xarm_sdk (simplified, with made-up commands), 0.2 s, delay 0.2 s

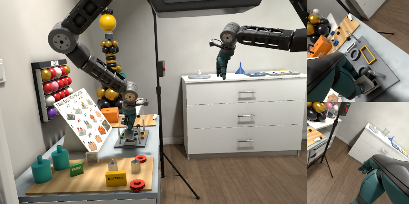R 370 -139 324, 0 0 -100, 100 -1 0, 96, tips 15 -12 123, 21 106 124, 4 106 125, -13 107 122. L 293 326 79, -20 21 -96, -98 -4 19, 1, tips 17 -36 124, 17 -57 126, 6 -45 63, -11 -43 56. Base. Camera -834 117 476, 97 7 -22, 6 -100 -6
right.set_servo_cartesian([370.3, -138.7, 324.2, -180.0, 0.0, 89.5])
right.set_gripper_position(850)
right.move_thumb(14.9, -12.0, 123.1)
right.move_index(21.1, 105.6, 124.2)
right.move_middle(3.9, 106.3, 125.3)
right.move_ring(-12.5, 106.7, 121.6)
left.set_servo_cartesian([293.3, 326.3, 78.8, 168.7, 12.3, -89.9])
left.set_gripper_position(5)
left.move_thumb(16.7, -35.9, 123.8)
left.move_index(17.5, -57.3, 125.6)
left.move_middle(6.2, -45.5, 62.8)
left.move_ring(-10.7, -42.7, 55.8)
base.move(0.0, 0.0, 0.0)

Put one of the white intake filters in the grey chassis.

right.set_servo_cartesian([370.2, -138.8, 324.2, -180.0, 0.0, 89.5])
left.set_servo_cartesian([296.1, 323.9, 72.0, 169.4, 12.2, -89.7])
left.set_gripper_position(4)
left.move_thumb(19.2, -51.1, 118.6)
left.move_index(19.1, -41.1, 119.3)
left.move_middle(6.2, -44.6, 63.4)
left.move_ring(-10.7, -42.8, 55.8)
